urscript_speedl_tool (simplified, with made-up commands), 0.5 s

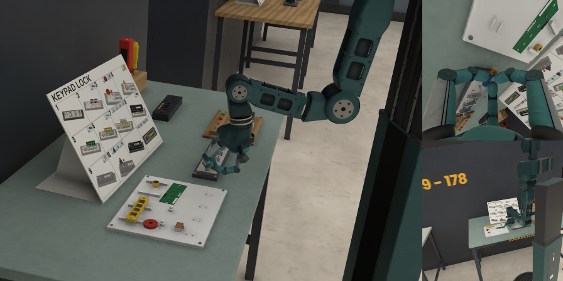R 61 691 1393, -47 87 14, -84 -49 21, 10, tips 0 -17 137, 10 6 135, -10 6 135. Base. Camera 744, 4 40 91, 100 -9 0

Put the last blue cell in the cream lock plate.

speedl(in_tool([-0.065, 0.008, -0.007, -0.01, -0.44, 1.39]), a=5)
rq_move(255)
set_thumb([0.000, 0.000, 0.000])
set_index([0.002, -0.002, 0.000])
set_middle([0.000, 0.000, 0.000])
set_base([0.000, 0.000, 0.000])
